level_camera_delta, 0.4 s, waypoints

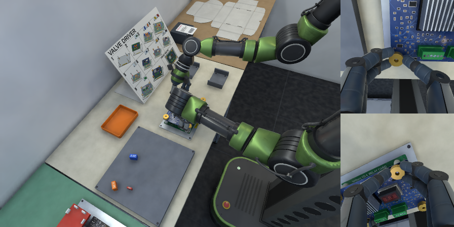R 15 718 634, 1 100 1, 74 -1 67, 14, tips 0 -18 145, 12 13 146, -12 13 146. L 44 718 455, 0 100 -2, 53 2 85, 14, tips 0 16 145, 12 -14 146, -12 -16 146. Base. Camera 766, -4 81 58, 100 5 0

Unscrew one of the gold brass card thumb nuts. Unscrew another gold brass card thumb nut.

R501499499499393500486t500517494i500489496m500491496 L500499500501382501486t500482492i500511496m500514495 B500500500
